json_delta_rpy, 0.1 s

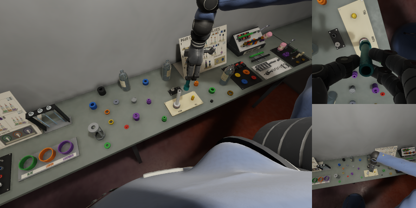R 582 -396 315, 0 1 -100, -95 32 0, 10, tips 0 -17 177, 15 17 178, -15 14 178. Base. Head -21 57. Camera 121 -34 890, 51 -19 -84, -36 -93 0

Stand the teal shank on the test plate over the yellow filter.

{"arm": {"position": {"x": 3.8, "y": -13.3, "z": -16.7}, "rotation": {"roll": 0.1, "pitch": -0.1, "yaw": 3.4}, "grip": 0.00}}
